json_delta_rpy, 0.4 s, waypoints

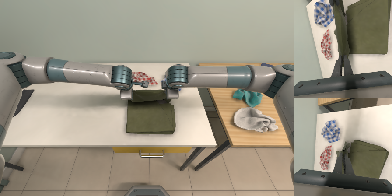R 633 -112 994, 52 0 -85, -85 -2 -52, 7. L 628 90 994, 52 0 -85, -85 -3 -52, 7. Base. Head 0 50. Camera 134 0 1531, 64 0 -77, 0 -100 0

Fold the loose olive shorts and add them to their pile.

{"right": {"position": {"x": -2.3, "y": 0.4, "z": -0.9}, "rotation": {"roll": -0.5, "pitch": -0.4, "yaw": 0.0}, "grip": 0.03}, "left": {"position": {"x": -2.3, "y": 0.6, "z": -1.1}, "rotation": {"roll": -0.2, "pitch": -0.4, "yaw": 0.0}, "grip": 0.04}, "base": {"forward": 0.1, "left": 0.0, "turn_left": 0.0}, "head": {"pan": 0.0, "tilt": 0.4}}
